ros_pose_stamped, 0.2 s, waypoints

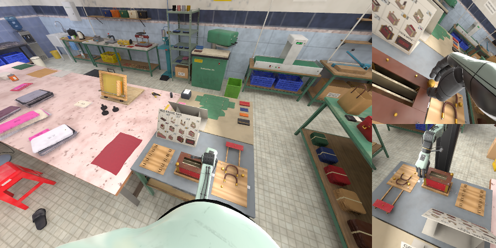R 584 64 158, 0 0 -100, 100 -1 0, 30, tips 19 32 148, 30 81 150, 8 81 150, -13 48 79. Base. Head 23 46. Camera 105 31 1011, 64 27 -72, 39 -92 0
pose: {position: {x: 0.5844, y: 0.0641, z: 0.1581}, orientation: {x: 0.712, y: 0.702, z: 0.000, w: 0.003}}
gripper: {position: 0.0299}
thumb: {thumb_x: 0.0189, thumb_y: 0.0316, thumb_z: 0.1482}
index: {index_x: 0.0305, index_y: 0.0807, index_z: 0.1499}
middle: {middle_x: 0.0081, middle_y: 0.0806, middle_z: 0.1499}
ring: {ring_x: -0.0133, ring_y: 0.0484, ring_z: 0.0792}
base: {forward: 0.0000, left: 0.0000, turn_left: 0.000}
head: {pan: 0.401, tilt: 0.798}

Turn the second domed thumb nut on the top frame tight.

pose: {position: {x: 0.5844, y: 0.0641, z: 0.1541}, orientation: {x: 0.712, y: 0.702, z: 0.000, w: 0.003}}
gripper: {position: 0.0198}
thumb: {thumb_x: 0.0194, thumb_y: 0.0368, thumb_z: 0.1487}
index: {index_x: 0.0305, index_y: 0.0758, index_z: 0.1499}
middle: {middle_x: 0.0081, middle_y: 0.0761, middle_z: 0.1499}
ring: {ring_x: -0.0132, ring_y: 0.0486, ring_z: 0.0787}
base: {forward: -0.0008, left: 0.0000, turn_left: 0.000}
head: {pan: 0.392, tilt: 0.798}
